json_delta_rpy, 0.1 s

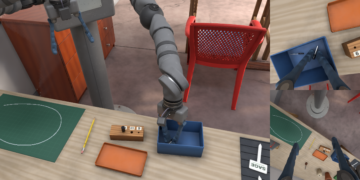R 395 -131 1120, 0 0 -100, 0 100 0, 124. L 754 71 820, 19 -12 -98, -90 -42 -12, 10. Camera 1145 -223 1558, -66 28 -69, 45 89 -7

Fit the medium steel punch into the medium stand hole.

{"left": {"position": {"x": -0.1, "y": 0.0, "z": -0.4}, "rotation": {"roll": -0.8, "pitch": 0.5, "yaw": 3.8}}}
